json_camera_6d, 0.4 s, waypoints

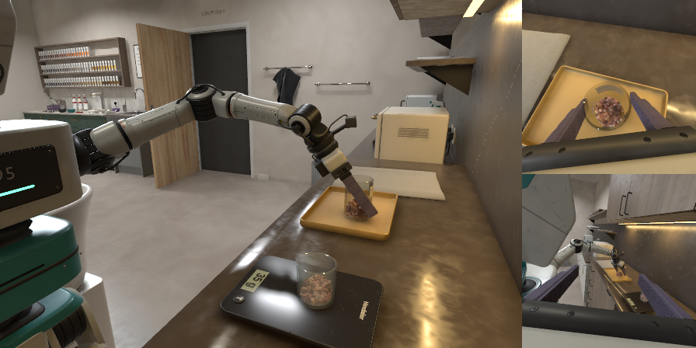R -376 -93 363, 73 -14 67, 68 20 -70, 128. L 259 73 800, 61 77 20, -3 28 -96, 90. Camera 339, -2 -96 -28
{"right": {"position": [-0.376, -0.093, 0.363], "rotation": [0.035, -0.970, -0.241, 0.681, 0.200, -0.705], "gripper": 0.128}, "left": {"position": [0.259, 0.073, 0.800], "rotation": [0.794, -0.577, -0.190, -0.028, 0.278, -0.960], "gripper": 0.090}}

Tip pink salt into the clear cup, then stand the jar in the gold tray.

{"right": {"position": [-0.376, -0.093, 0.363], "rotation": [0.035, -0.970, -0.241, 0.681, 0.200, -0.705], "gripper": 0.128}, "left": {"position": [0.255, 0.066, 0.798], "rotation": [0.794, -0.579, -0.184, -0.025, 0.272, -0.962], "gripper": 0.128}}
